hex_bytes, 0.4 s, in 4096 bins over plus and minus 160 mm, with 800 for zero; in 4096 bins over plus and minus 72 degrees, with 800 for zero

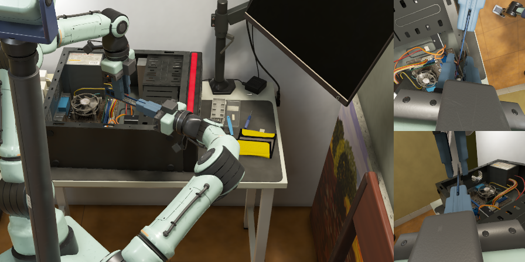R -146 1129 1356, -86 0 50, 50 0 86, 2. L -201 1105 1388, 4 100 -4, -51 -1 -86, 18. Camera 1411, 1 67 74, 100 -1 0

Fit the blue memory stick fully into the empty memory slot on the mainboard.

800800800800800800FFF800800800800800800FF6
